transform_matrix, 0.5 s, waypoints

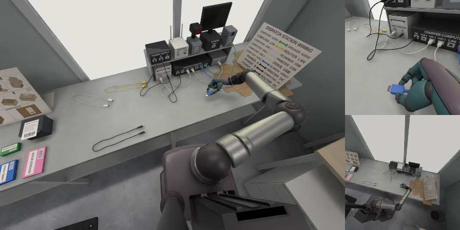R 535 -174 73, -36 56 -75, 84 54 0, 7, tips 13 31 124, 15 61 126, 6 45 63, -10 43 56, -22 42 51. Base. Head -6 61. Camera 8 144 751, 48 -5 -87, -11 -99 0
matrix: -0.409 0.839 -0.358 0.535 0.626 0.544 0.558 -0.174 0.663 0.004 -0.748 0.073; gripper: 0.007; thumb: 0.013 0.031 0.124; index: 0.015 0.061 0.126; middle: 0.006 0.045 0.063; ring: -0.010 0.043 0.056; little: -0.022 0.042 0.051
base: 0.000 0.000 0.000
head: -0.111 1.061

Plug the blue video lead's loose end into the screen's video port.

matrix: 0.051 0.997 0.052 0.607 0.747 -0.072 0.661 -0.210 0.663 0.005 -0.749 0.134; gripper: 0.000; thumb: 0.019 0.056 0.115; index: 0.021 0.034 0.114; ring: -0.011 0.043 0.056
